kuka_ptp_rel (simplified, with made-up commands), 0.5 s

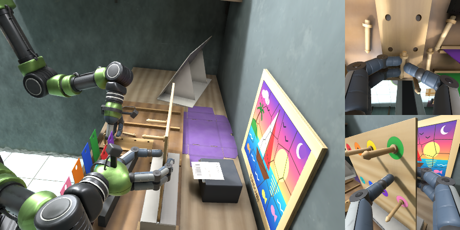R joints 41 20 87 94 -105 17, 636 -394 228, 91 41 0, 41 -91 0, 31, tips 0 -25 145, 12 23 147, -12 23 146. L joints -24 19 94 41 -102 111, 509 -46 38, 0 0 -100, -27 -96 0, 3, tips 0 10 129, 12 -10 130, -12 -10 131. Torso joints 585. Base. Camera 565 -845 614, 16 85 -50, 99 -13 9

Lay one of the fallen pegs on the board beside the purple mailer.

R: GRIP(30.2)
L: PTP_REL {A1 0.06, A2 0.54, A3 0.99, A4 0.26, A5 -1.20, A6 0.99}
L: GRIP(0.0)
